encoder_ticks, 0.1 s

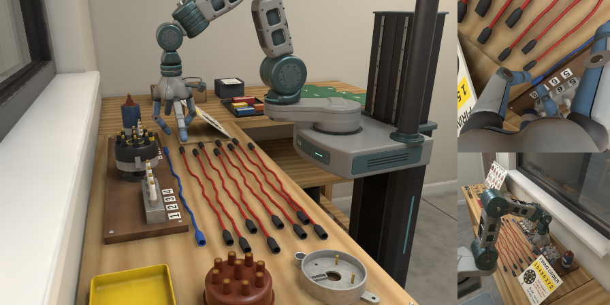R joints 29 -24 9 117 3 54 -6, 531 -122 939, 0 -3 -100, 100 -4 0, 20, tips 0 -19 158, 124 0 138, 0 19 158, -124 0 138. Torso joints 573. Base. Camera 755 963 1283, -32 -88 -36, -94 34 -2
2374,1779,2145,3382,2086,2665,1983,20,0,-19,158,124,0,138,0,19,158,-124,0,138,573,0,0,2048

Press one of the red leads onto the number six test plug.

2381,1768,2153,3413,2083,2625,1952,18,0,-19,158,124,0,137,0,19,158,-124,0,138,573,0,0,2048
